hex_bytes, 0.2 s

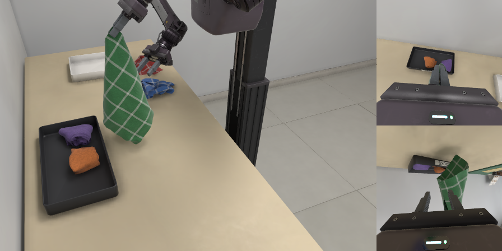R -176 600 1176, -49 35 -80, 85 0 -53, 45. L -232 368 983, -65 71 -29, -43 -2 90, 2. Base. Camera 803, 0 60 80, 100 0 0

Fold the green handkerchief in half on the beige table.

8008008008008008009657F57FB8117B0877895F95800800800
